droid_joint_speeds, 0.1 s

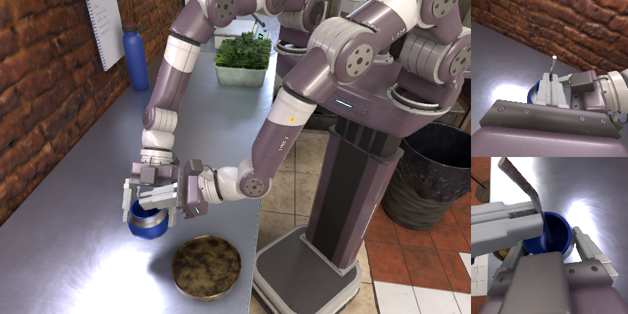R joints -6 68 9 74 -78 -27 44, 634 -31 115, 46 49 -74, 73 -68 0, 91. L joints -12 44 62 48 -29 -51 -159, 635 -14 188, 79 -55 -27, -53 -84 15, 4. Torso joints 898. Camera 760 445 667, -47 -62 -63, -80 60 1

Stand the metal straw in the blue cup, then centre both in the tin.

[0.00, 0.00, 0.00, 0.00, 0.00, 0.00, 0.01, 0.19, 0.00, 0.10, -0.02, -0.06, 0.01, -0.02, -0.01, 1.00, 0.000]
